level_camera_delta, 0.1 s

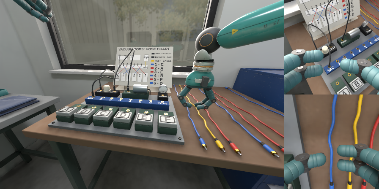R 205 198 329, 0 100 -1, 99 -1 -14, 14, tips 0 -16 129, 12 15 130, -12 15 130. L -307 -113 397, 52 64 56, 72 2 -69, 22, tips 0 20 129, 12 -19 130, -12 -19 130. Base. Head 0 23. Camera 251, 0 39 92, 100 0 0

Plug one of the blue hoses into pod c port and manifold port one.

R499512501500497500501t500500500i500500500m500500500 L500500500500500500501t500500500i500499500m500500500
